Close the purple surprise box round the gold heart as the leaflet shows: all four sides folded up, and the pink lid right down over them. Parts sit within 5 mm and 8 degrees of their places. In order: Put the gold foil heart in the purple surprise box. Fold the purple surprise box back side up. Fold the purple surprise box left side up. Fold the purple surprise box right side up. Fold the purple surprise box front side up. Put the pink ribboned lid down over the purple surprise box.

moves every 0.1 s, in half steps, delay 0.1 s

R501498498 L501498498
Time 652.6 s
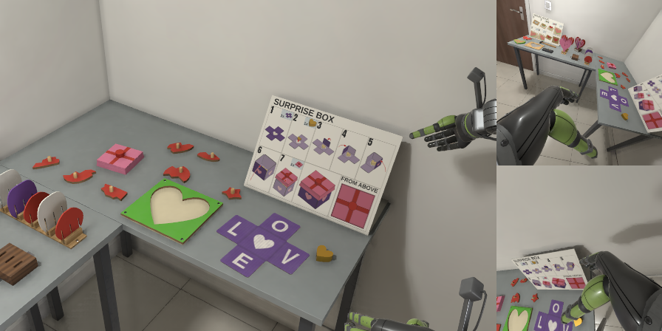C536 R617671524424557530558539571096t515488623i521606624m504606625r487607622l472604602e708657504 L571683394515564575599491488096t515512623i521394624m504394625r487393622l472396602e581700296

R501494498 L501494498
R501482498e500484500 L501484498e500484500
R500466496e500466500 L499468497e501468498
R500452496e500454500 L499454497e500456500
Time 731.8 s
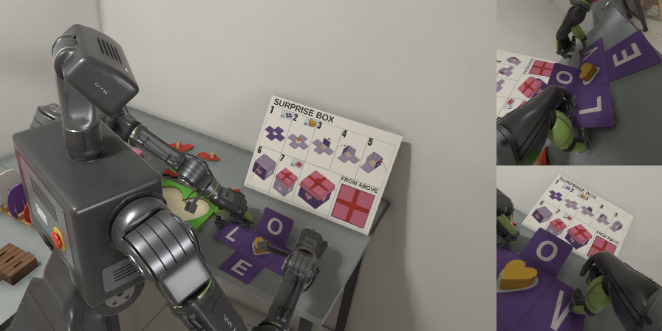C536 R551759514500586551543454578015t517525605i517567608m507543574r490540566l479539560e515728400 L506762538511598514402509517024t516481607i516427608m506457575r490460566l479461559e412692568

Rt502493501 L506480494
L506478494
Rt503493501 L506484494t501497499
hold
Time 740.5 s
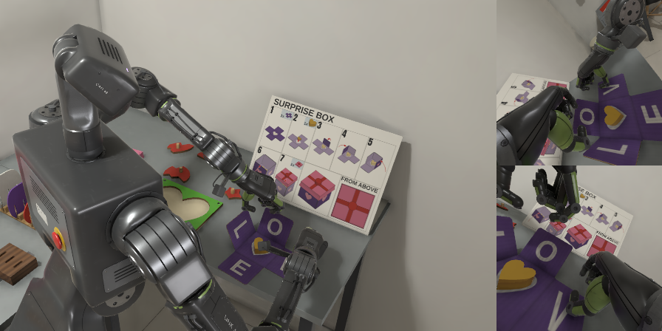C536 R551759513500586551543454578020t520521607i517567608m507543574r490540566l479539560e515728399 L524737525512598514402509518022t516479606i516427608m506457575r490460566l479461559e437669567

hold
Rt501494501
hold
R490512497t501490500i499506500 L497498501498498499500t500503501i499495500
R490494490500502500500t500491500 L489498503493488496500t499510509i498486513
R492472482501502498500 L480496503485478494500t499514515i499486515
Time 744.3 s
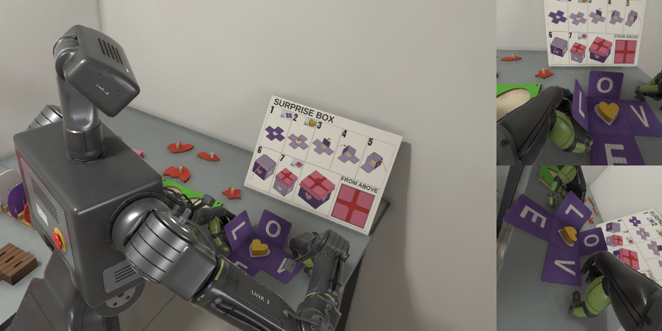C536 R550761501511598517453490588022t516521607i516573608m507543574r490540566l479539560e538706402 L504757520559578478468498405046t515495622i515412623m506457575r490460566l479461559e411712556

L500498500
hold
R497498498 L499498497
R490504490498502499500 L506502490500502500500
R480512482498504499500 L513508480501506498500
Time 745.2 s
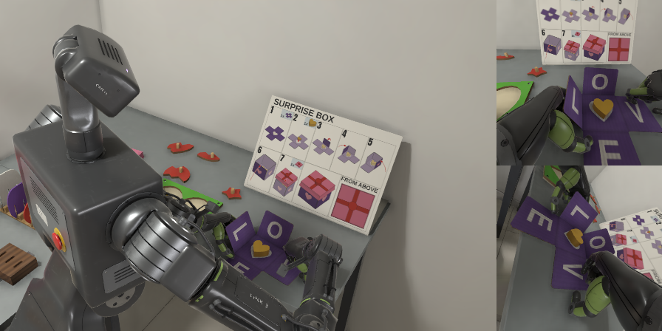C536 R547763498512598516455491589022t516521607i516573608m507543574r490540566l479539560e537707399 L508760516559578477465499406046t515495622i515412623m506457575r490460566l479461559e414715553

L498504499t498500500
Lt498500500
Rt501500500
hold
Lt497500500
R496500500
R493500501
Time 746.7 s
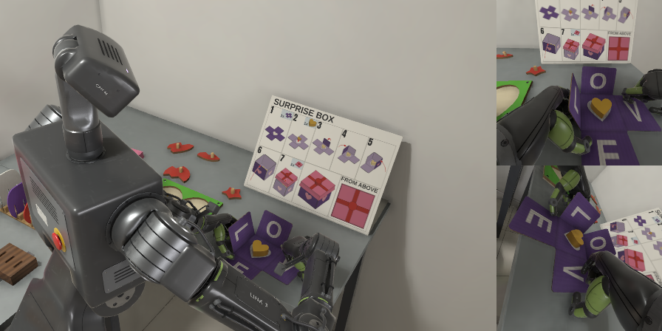C536 R546764499512598515455492589023t515520607i516573608m507543574r490540566l479539560e537708400 L508760516559578476465498406046t513495621i515412623m506457575r490460566l479461559e414715553

R492490502t504502499 Lt498496500
R493488501500502500500 Lt498496500
R495484502 Li500500501
R494482503
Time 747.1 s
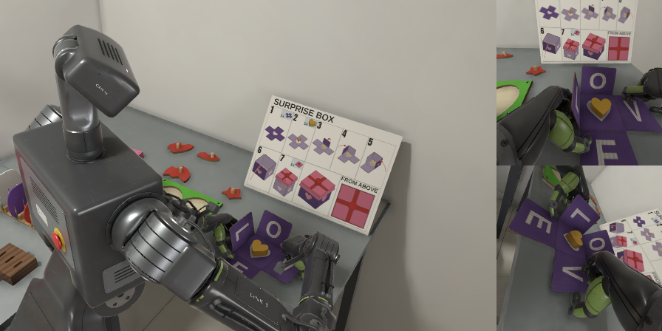C536 R546762499512598515455492589023t516520607i516573608m507543574r490540566l479539560e537707400 L508760516559578476465498406043t514492621i515411623m506457575r490460566l479461559e414715553

R493480505
R493478505t503503499 Li500501500
R493484505t503503498
R494492503
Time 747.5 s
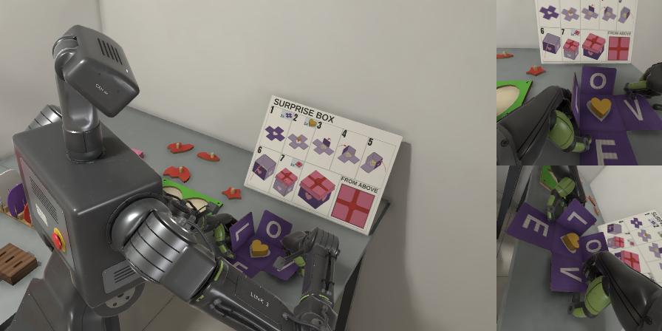C536 R545759500512598515456492589023t517520607i516573608m507543574r490540566l479539560e538706399 L508760516559578476465498406043t514491621i515411623m506457575r490460566l479461559e414715553

Lt497499500i500501500
hold
R492496502 Lt497500500
R488486505t502502500 Li501502500
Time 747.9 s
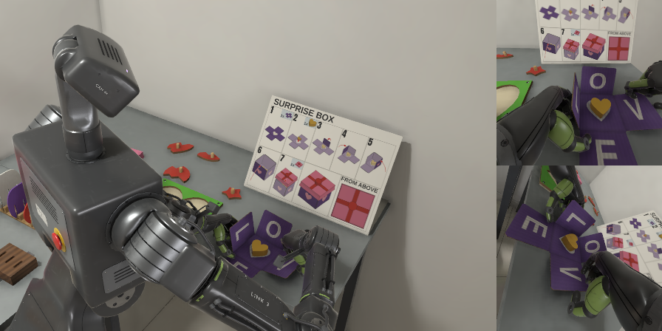C536 R545758500512598515455492589022t517521606i516573608m507543574r490540566l479539560e538706399 L508760516559578476465498406042t514491622i514411623m506457575r490460566l479461559e414715553

R483476509
R477466517
R470462520
R463462525 Lt498500500
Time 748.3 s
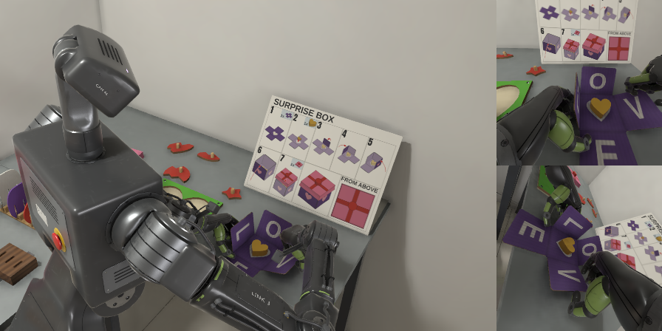C536 R544754501512598515455492589022t516521606i516573608m507543574r490540566l479539560e539705400 L508760516559578476465498406042t513492622i515412623m506457575r490460566l479461559e414715553

R458468529 Li501501499
R455476532
R454486534 Lt497501500
R451496534t503501501
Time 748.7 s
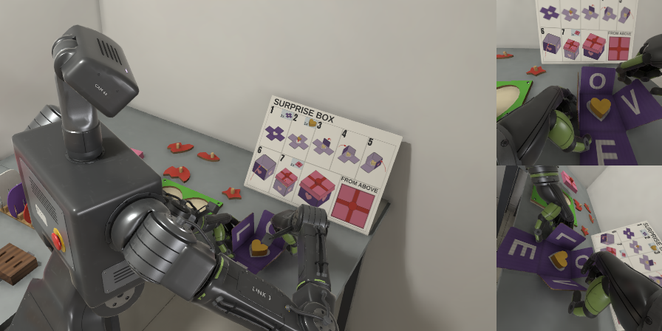C536 R537746506512598515455492589021t516522605i516573608m507543574r490540566l479539560e540704405 L508760516559578477465498406042t514492622i515412622m506457575r490460566l479461559e414715553

R454508534t502500502 Li500501501
R457518531t501498503 Li500500501
R463524525
R471528518t499494504
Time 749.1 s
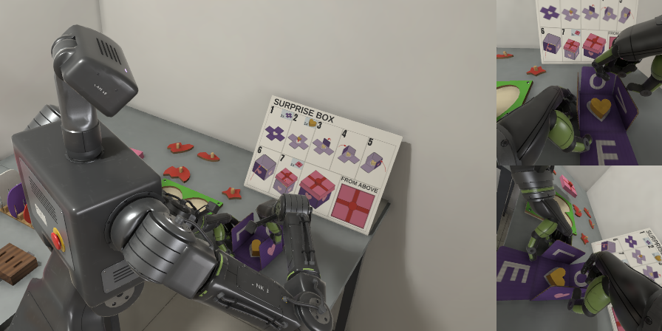C536 R527745514512598515455492589017t519526604i516573608m507543574r490540566l479539560e538707412 L508760516559577476465498406043t514493622i515412623m506457575r490460566l479461559e414715553

R477520517
R484514512t499498501
R490506506t499499500
R496502500
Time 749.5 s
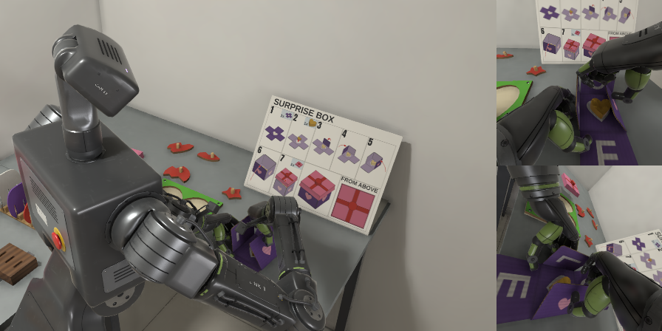C536 R522750518511598515455492589023t518520608i516573608m507543574r490540566l479539560e536710416 L508760516559577476465498406043t514493622i515412623m506457575r490460566l479461559e414715553

R499498497 Li500499500
R514488487504490500500t500501499
R528476474512480500500
R539476467515474502500
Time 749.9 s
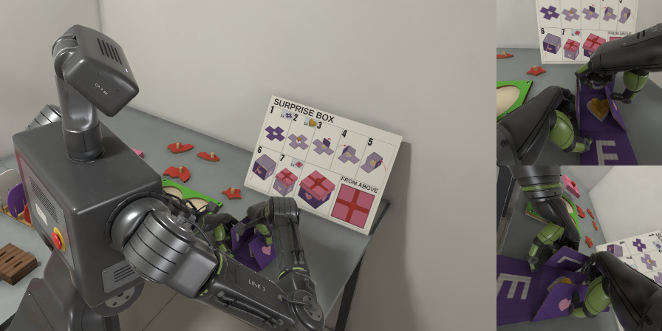C536 R523750517511598516453491588024t517519607i516573608m507543574r490540566l479539560e536710415 L508760516559577476465498406043t514493622i515412623m506457575r490460566l479461559e414715553

R537484466515472502500
R540492465515472502500
R539498467515472502500
R539500467514472499500
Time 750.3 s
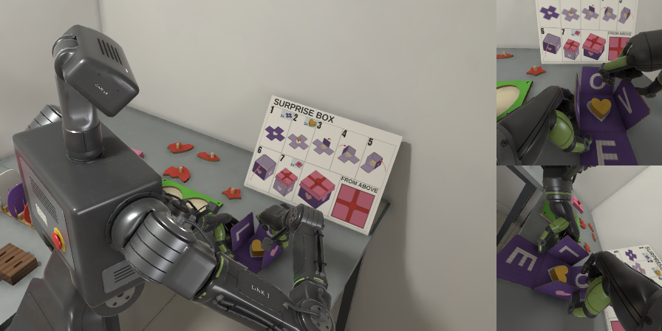C536 R531746511506595529437481575023t517520607i516573608m507543574r490540566l479539560e539706406 L508760516559577477465498406043t514493622i515411623m506457575r490460566l479461559e414715553

R534500471513474501500
R522498480509482500500
R509498491504492500500
hold
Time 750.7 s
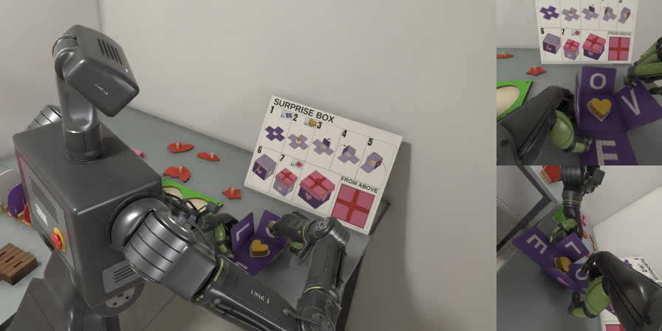C536 R538746505500592539425474561023t517520607i516573608m507543574r490540566l479539560e539706403 L508760516559577477465498406043t514493621i515411623m506457575r490460566l479461559e414715553

hold
hold
R498504499t500506500i500495500 L483490509t501497497i501508489
R499508497 L465478517503500502500t502491488i501512485e476478523
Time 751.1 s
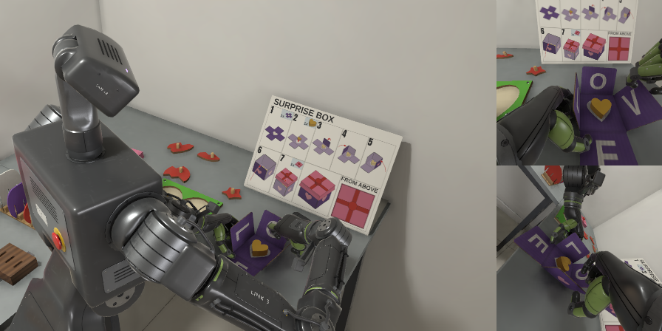C536 R539747505500592539425474560023t517520607i516573608m507543574r490540566l479539560e538706403 L508760516559578476465498406043t514492621i515412623m506457575r490460566l479461559e414715553

R498506499502500501500i500495500 L447476505506504506500t503490486i501510487
R498502499i500495500 L434484479509508509500t502492489i500502494
Ri500495500 L432492446510510510500t500499496i500502499
R498500499t501502500i501495500 L440496423513512514500t500498499i500501500e513526477
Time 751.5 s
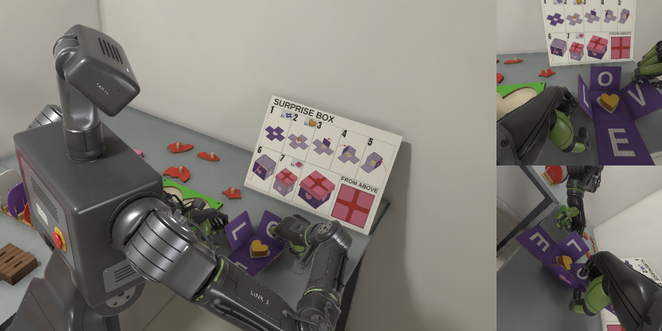C536 R539748505499592540425473560013t517526607i517566608m507543574r490540566l479539560e538707403 L496756515554582478462500408026t516481607i516424607m506457575r490460566l479461559e408712556

Rt501503500i501495500 L459500417515514518500t500494499i501506499m500500498r500500499l500500499e541530468
Rt501504500i501495500 L481500427519516520500t500498500i500502500m500499500r500500501l499500500e556528465
Rt500504500i500495500 L510504446520518522500t501497499i501504499m500500499r500500499l500500499e569518467
R498498499t500504500i501495500 L531506465521520523500t501502500i500499501m500500501r500500501l500500501e578506471
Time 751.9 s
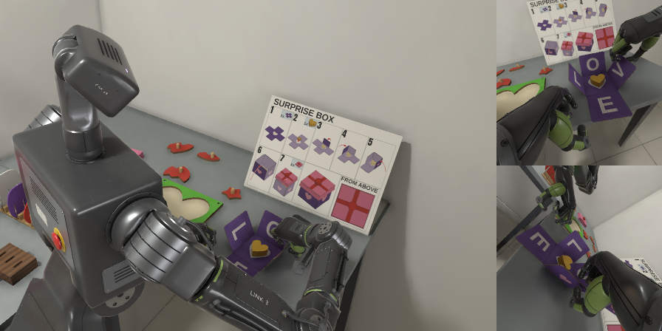C536 R539748505499592540425473560007t518530607i518560608m507543574r490540566l479539560e538707403 L488757499540590483451506413021t516478606i517428607m506456574r490460566l478461559e414718550

Rt500504500i501495500 L543506476523520524500t500501500e579498473
Rt500504500i501495500 L546506475522520526500e578494471
Rt500504499i500495499 L544506474520520525500e575490469
Rt500504499 L543506476521520523500e571488467
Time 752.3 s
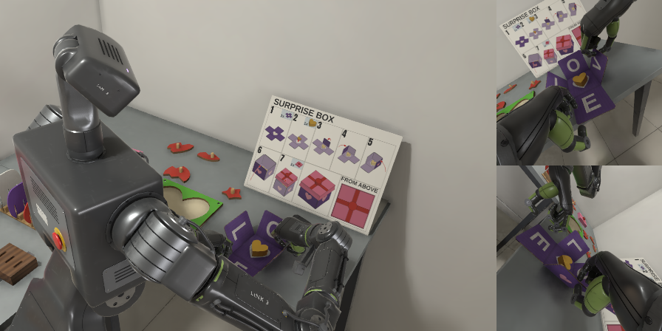C536 R539748505499592540425473560000t518534607i519553608m507543574r490540566l479539560e538707403 L497759494521598494438509422022t517479606i517427608m506457575r490460566l479461560e431718544

Rt500504500 L542506478521518521500e567486466
Rt500501499i500498499 L538506478519516520500
Rt501507495i502492495m500500498r500500497l500500498 L522502485513512514500
Rt502512492i503487491m500500497 L507498495
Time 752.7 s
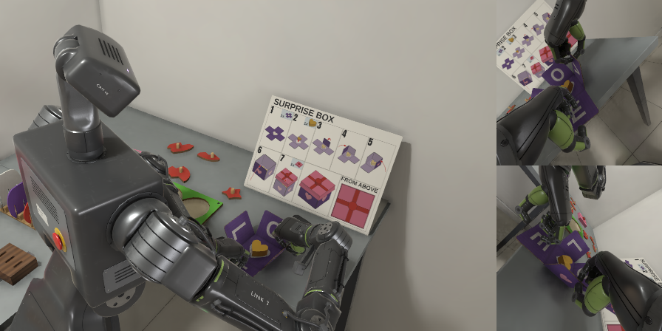C536 R539748505499592540425473560000t518537607i519552608m507543574r490540566l479539560e538707403 L506761490505600507427508432022t516479606i517427608m506457575r490460566l479461560e445715536

Rt502513492i503487491m500500497r500500497l501500497 L500498500
Rt501514492i503486491m500500497r500500497 L497498501500500500500
Rm500500497r500500497l501501497
Rm500500497r500500497
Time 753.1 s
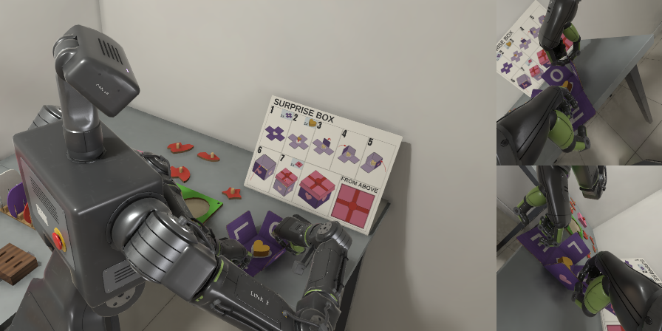C536 R539748505499591540425473560000t518537606i519550607m507543570r490540562l479539556e538707403 L506761489504600508426508433022t516479606i517427608m506457575r490460566l479461560e447715535

Rm500500497r500500497l500500498
Rm500500497l500500498
Rm500500497r500501497l500500498
L496500503506506494500
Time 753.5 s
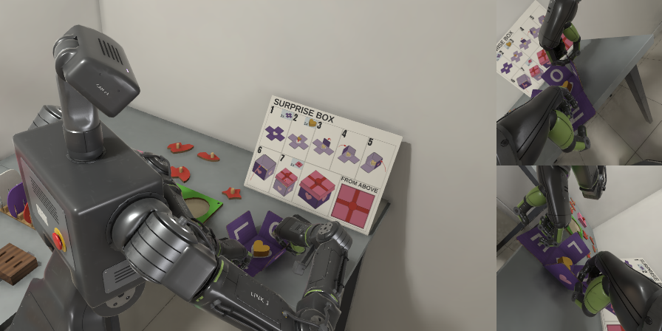C536 R539748505499591540425473560000t518537606i519550607m507543566r490540559l479540553e538707403 L506761489504600508426508433022t516479606i517427608m506457575r490460566l479461560e447715535

R498504499m500501498l500501498 L493502505512512491500
R497506501 L494506503515510490500
R497508501m500501498r499501499 L496510503513504489500
R496510500497500501500 L501514503510500490500
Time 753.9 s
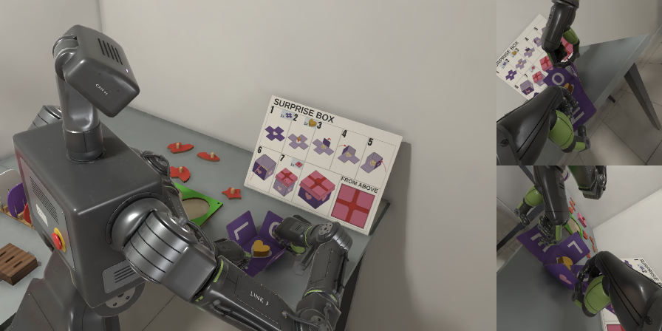C536 R539748505499591541425473560000t518537606i519550607m507544564r490541557l479541551e538707403 L506762490510598516423518439022t516479606i517427608m506457575r490460566l479461560e447714536

R496510500 L502514505
L505508507503500499500
R496510500498500499500 L506502510
L506498510
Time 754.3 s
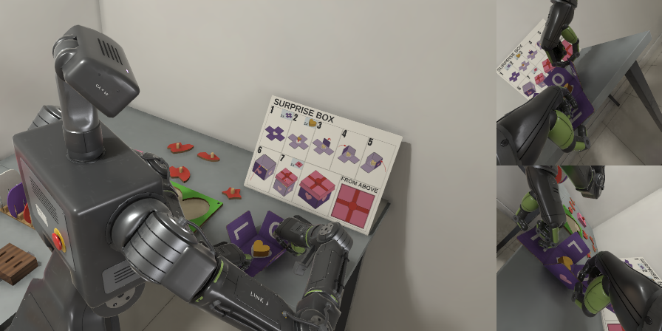C536 R539749505499592540425472560000t518537606i519550607m507545562r490542556l478541551e538707403 L507764492514597520423523440022t516479606i517427608m506457575r490460566l479461560e446715535

L504498509
L503498506
hold
L502494505e507492504
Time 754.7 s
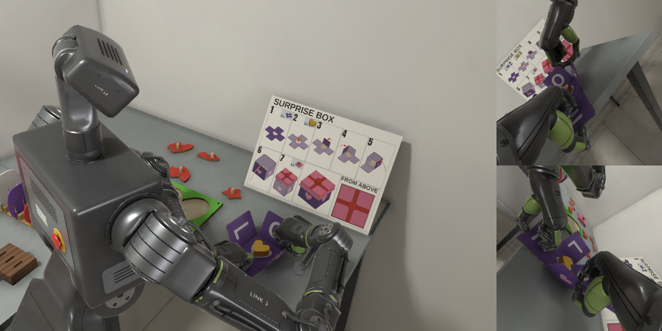C536 R539749505499591540425472560000t518537606i519550607m507545562r490542556l478541551e538707403 L508764493513597520423523440023t517480607i517427608m506457575r490460566l479461560e446715535

L502488505
L503482506
L503476506
L506466510
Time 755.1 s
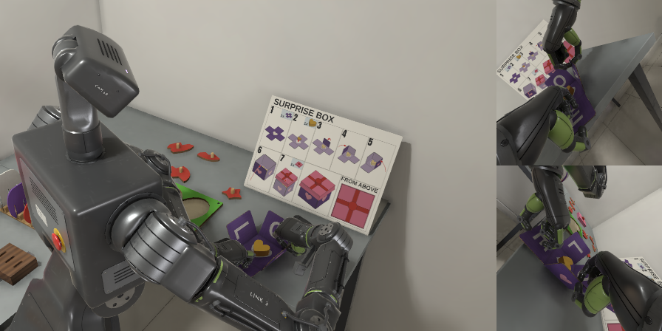C536 R539749505499591540425472560000t518537606i519550607m507545562r490542556l478541551e538707403 L508762493513597520423523440023t516480607i517427608m506457575r490460566l479461560e447714536

L512460516
L517456523497498501500t500498499
L523456529496498503500e508472523
R493510501 L529458534495500504500e509468525
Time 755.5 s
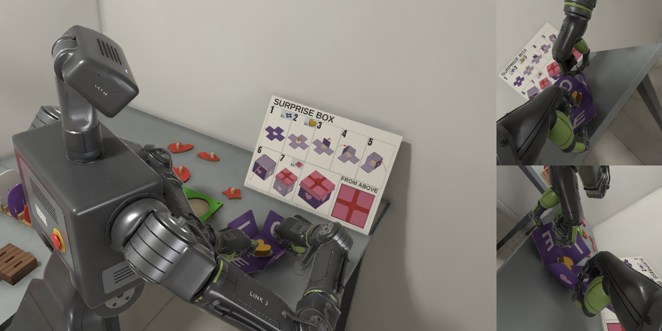C536 R539748505499591540425472561000t518537606i519550607m507545562r490542556l478541551e538707403 L510754496513597518423521440024t516480606i517427608m506457575r490460566l479461560e448711538

R495510502 L531466538494500506500e504470525
L530470540493500505500e501474523
R496508503 L530476540493500505500e500476521
L534488542493500505500e499480518
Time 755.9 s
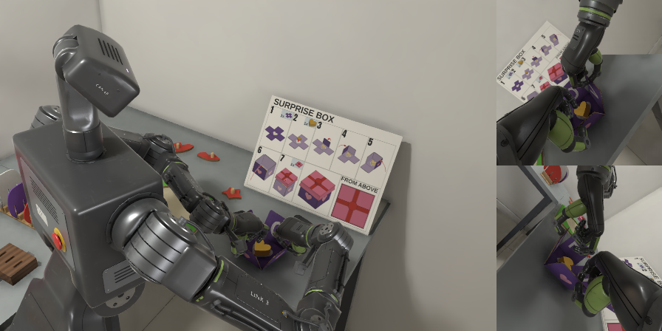C536 R540749505499592540425472561000t518537606i519550607m507545562r490542556l478541551e538707403 L517747503509599514423516439022t517479606i517427608m506457575r490460566l479461560e449705544

L534496542494500506500
L530508540494500506500
L528518536495500504500
L524522532496500503500
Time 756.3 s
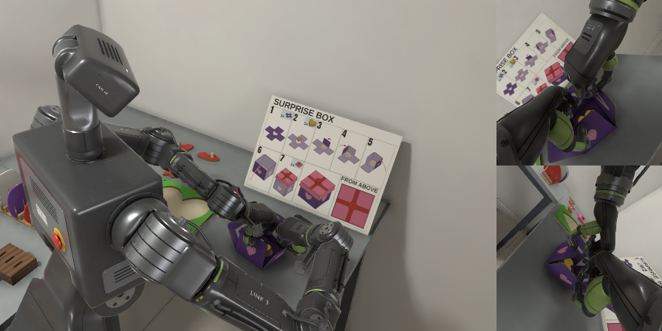C536 R540749505499592540425472561000t518537606i519550607m507545562r490542556l478541551e538707403 L524748512504599509422509438022t517479606i517427608m506457575r490460566l479461560e449701547

L519524524
L512518516
L505510507
hold
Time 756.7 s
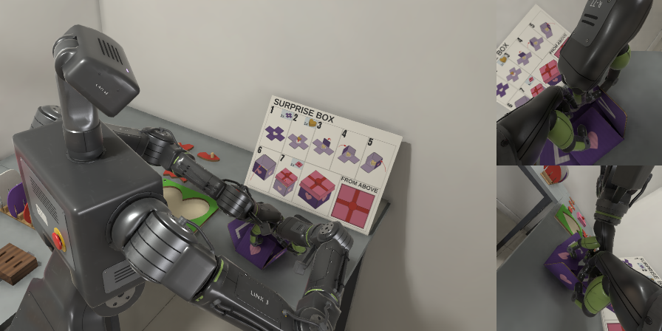C536 R540749505499592540425472561000t518537606i519550607m507545562r490542556l478541551e538707403 L528752516503600508422508438022t516479606i517427608m506457575r490460566l479461560e449702547

L497496498
L491482492t500500501
L486468488
L483460486t500501501e506486506
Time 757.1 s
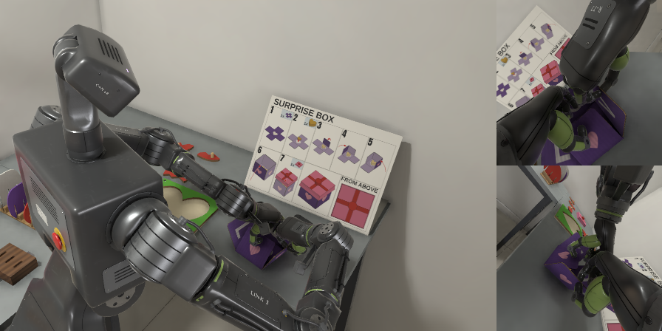C536 R540749505499592540425472560000t518537606i519550607m507545562r490542556l478541551e538707403 L527750515503600508422508438022t516479606i517427608m506457575r490460566l479461560e449702547

L482456483e508482507
R496504500 L481452480e509484505
R496502500 L481452480e511486501
R496502500 L488468489
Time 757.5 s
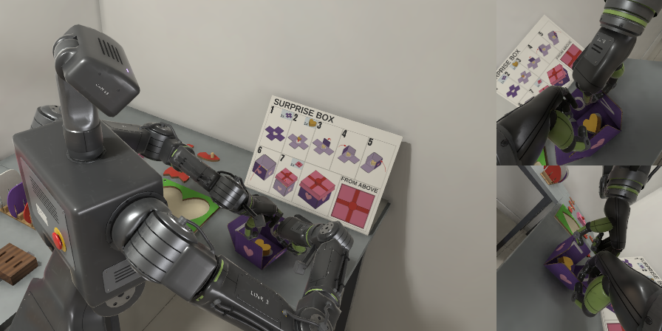C536 R540748505499592540425472560000t518537606i519550607m507545562r490542556l478541551e538707403 L524741511504600508422508438023t516480607i517427608m506457575r490460566l479461560e450699548

Lt500500499
hold
L497498501
hold
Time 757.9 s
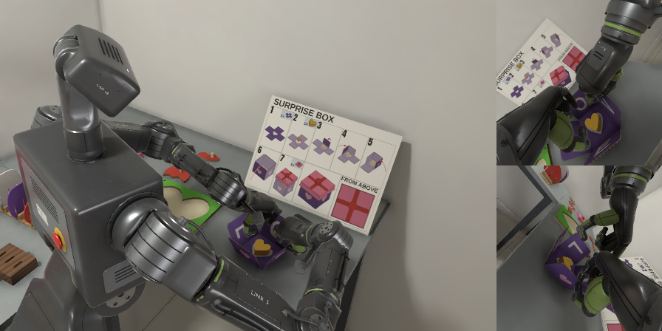C536 R539748505499592540425472560000t518537606i519550607m507545562r490542556l478541551e538707403 L523738510503600508422508438023t516479606i517427608m506457575r490460566l479461560e451697548

R497498501500500500500
hold
hold
hold
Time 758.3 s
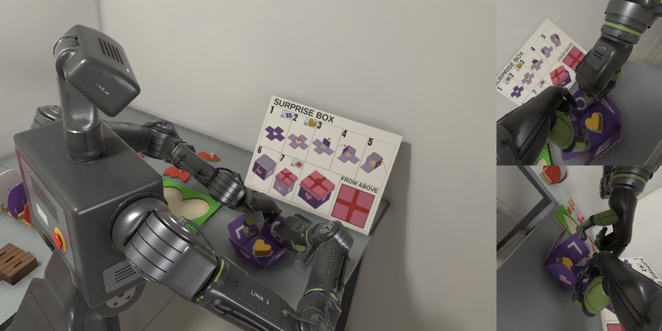C536 R539748505498592540425472560000t518537606i519550607m507545562r490542556l478541551e538707403 L523738510503600508422508438023t516479606i517427608m506457575r490460566l479461560e451697548

R497498501500500500500
hold
hold
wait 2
Rt500507496i501493495 L488486509
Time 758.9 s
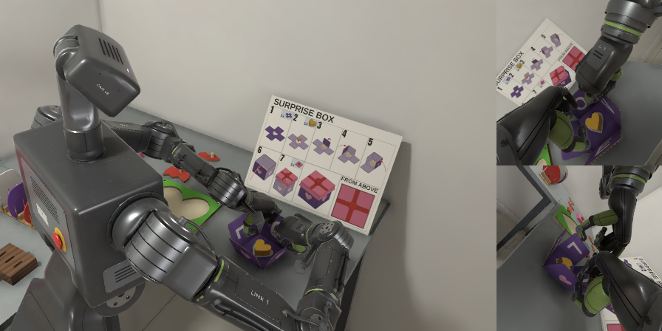C536 R539748505498591540425472560000t518537606i519550607m507545562r490542556l478541551e538707403 L523738510503600508422508438023t516479606i517427608m506457575r490460566l479461560e451697548

Rt501500500i500499500 L474474522
Rt500498500i499502500 L456468546502500501500
R497498498t500496500i498504500 L443470564503500504500
R497490498499502497500t499491500i498514500m500499503r500499502l500499502 L435478578504500505500e432474556
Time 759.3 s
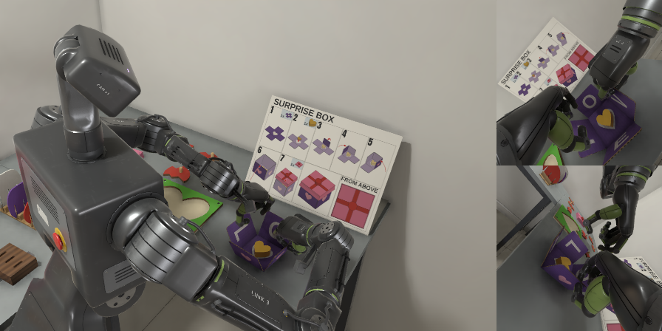C536 R540748505498591540425472560000t518535606i520552607m507545562r490542556l478541551e538707403 L516733517503600509422508438023t516479606i517427608m506457575r490460566l479461560e446696553

R500476496499504497500t498481502i497521500m500499507l500499505 L433488582506500506500e424472554
R504458493498506499500t497477510i496527506m499498507r500499506l500499504 L432494584507500508500e418474548
R505444491500508500500t496488506i497518506m499500506r500499504 L433494586507500508500e413474541
R504450489501516507500t499493503i499509504m500500505l500500502 L433494586507500508500e409472536
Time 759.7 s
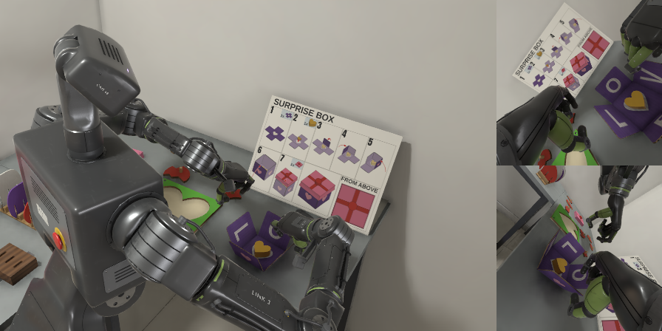C536 R540742504500592539427473563031t516514613i516578612m506543570r490540561l478540555e539705401 L502731535498599513421507439023t516479606i517427608m506457575r490460566l479461560e430690564

R501464487501522514500t500498500r500500502 L433494586508500507500e409470527
R494484485503526520500r500500502l501500502 L432494584508500507500e408468522
R493494487503528523500r500500502 L430494584507500508500e407466514
R492500486504528525500r500500502l501500502 L428494579507500508500e409468506
